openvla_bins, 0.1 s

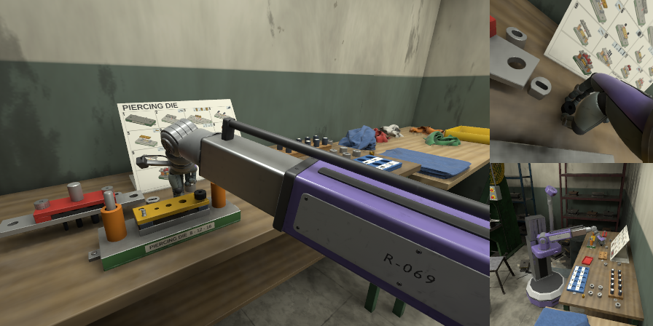R -187 102 652, 0 94 33, -31 -31 90, 22, tips 15 28 121, 24 66 123, 6 65 123, -8 28 65, -17 31 56. Base. Camera 323, 0 -95 -33

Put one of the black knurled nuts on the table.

128 122 126 128 128 128 67 128 128 128 128 129 128 128 129 128 128 128 128 128 128 128 128 128 128
